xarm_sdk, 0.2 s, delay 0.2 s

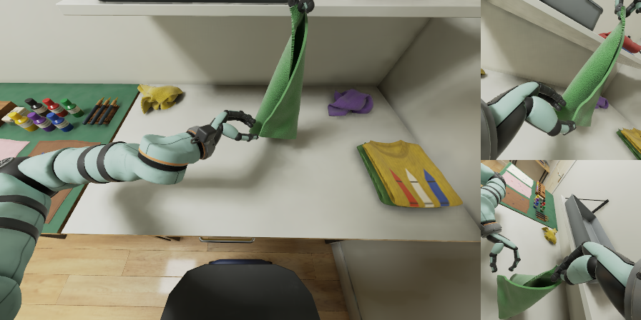R 535 -89 1144, 0 0 -100, 61 79 0, 0, tips 7 42 102, 16 26 98, 3 47 107. L 482 -26 943, 13 -91 -39, -99 -14 -1, 31, tips 13 -18 105, 18 -61 105, 4 -61 105. Base. Head 0 41. Camera 220 0 1222, 53 0 -85, 0 -100 0
right.set_servo_cartesian([534.8, -89.1, 1144.1, -179.8, -0.1, 142.1])
right.set_gripper_position(0)
right.move_thumb(6.5, 42.1, 101.6)
right.move_index(15.9, 26.2, 97.5)
right.move_middle(3.4, 46.9, 107.0)
left.set_servo_cartesian([482.2, -26.4, 943.4, -179.2, -67.1, -82.9])
left.set_gripper_position(325)
left.move_thumb(12.9, -17.5, 104.7)
left.move_index(17.9, -61.2, 105.4)
left.move_middle(3.6, -60.7, 104.9)
base.move(0.0, 0.0, 0.0)
head.move(0.1, 41.4)

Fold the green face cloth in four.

right.set_servo_cartesian([534.7, -89.0, 1144.2, -179.8, -0.1, 142.2])
right.move_thumb(18.7, 74.6, 78.0)
right.move_index(14.7, 16.1, 89.6)
right.move_middle(4.5, 27.0, 95.7)
left.set_servo_cartesian([485.4, -52.1, 936.0, -179.8, -64.1, -85.4])
left.set_gripper_position(326)
left.move_thumb(13.0, -17.3, 104.7)
left.move_index(17.9, -61.6, 105.9)
head.move(0.0, 41.3)
